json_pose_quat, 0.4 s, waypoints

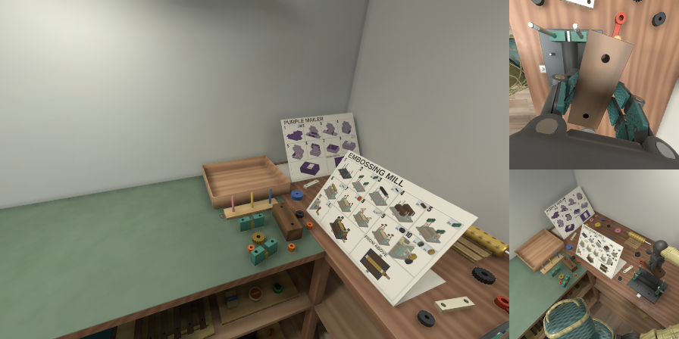R 620 -387 200, 5 0 -100, 60 -80 3, 59. Base. Camera 127 49 598, 74 48 -47, 55 -84 0
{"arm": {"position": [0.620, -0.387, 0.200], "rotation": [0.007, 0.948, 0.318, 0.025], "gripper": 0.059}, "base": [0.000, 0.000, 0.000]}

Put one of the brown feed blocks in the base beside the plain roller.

{"arm": {"position": [0.617, -0.385, 0.148], "rotation": [-0.003, 0.897, 0.441, 0.003], "gripper": 0.047}}
